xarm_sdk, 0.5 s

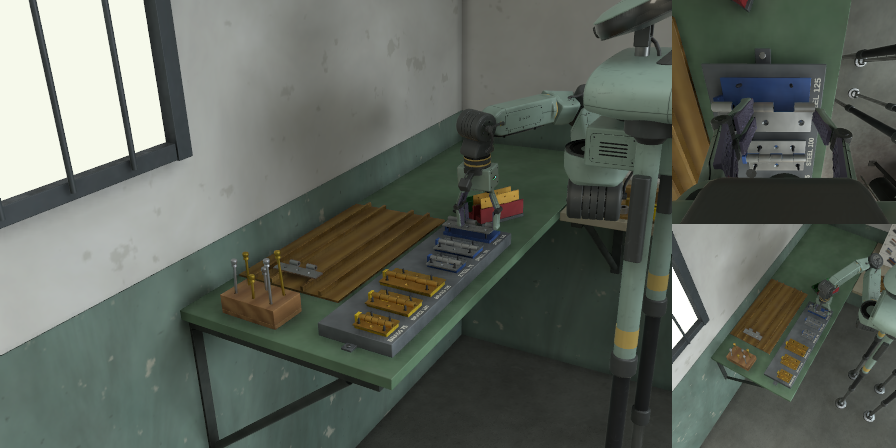R 502 -24 77, 0 -9 -100, -100 0 0, 74. Base. Camera -169 1510 768, 54 -75 -38, -83 -56 -6
arm.set_servo_cartesian([501.9, -23.9, 77.0, 180.0, -5.2, -90.3])
arm.set_gripper_position(524)
base.move(0.0, 0.0, 0.0)

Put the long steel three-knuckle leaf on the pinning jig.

arm.set_servo_cartesian([502.5, -24.4, 62.3, 180.3, -4.8, -90.3])
arm.set_gripper_position(455)
base.move(-0.1, 0.0, 0.0)
